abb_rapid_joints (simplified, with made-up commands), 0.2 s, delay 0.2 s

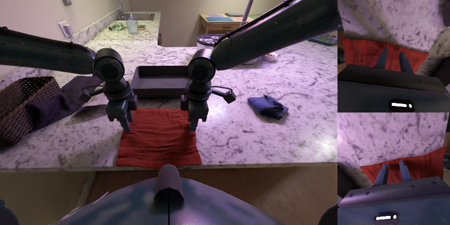R joints 130 17 -133 111 121 -55 160, 397 -81 940, 1 -1 -100, -100 1 -1, 32. L joints 119 36 -121 116 107 -70 160, 394 140 941, -1 1 -100, 100 -1 -1, 32. Torso joints 358. Base. Head 0 46. Camera 110 0 1287, 70 0 -72, 0 -100 0
T_ROB_R: MoveAbsJ [129.8,16.9,-133.0,111.4,121.1,-54.8,160.1], v10, fine, tool0;
T_ROB_R: g_MoveTo 31.6;
T_ROB_L: MoveAbsJ [118.7,36.0,-120.6,115.6,106.8,-70.3,159.7], v10, fine, tool0;
T_ROB_L: g_MoveTo 32.5;
Set_torso [357.9];
Set_base [0.0,0.0,0.0];
Set_head [0.0,45.7];

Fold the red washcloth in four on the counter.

T_ROB_R: MoveAbsJ [129.6,16.0,-134.2,115.8,118.1,-51.0,164.4], v100, fine, tool0;
T_ROB_L: MoveAbsJ [117.9,37.6,-122.3,121.2,102.9,-67.8,165.0], v150, fine, tool0;
Set_base [0.0,0.1,0.0];
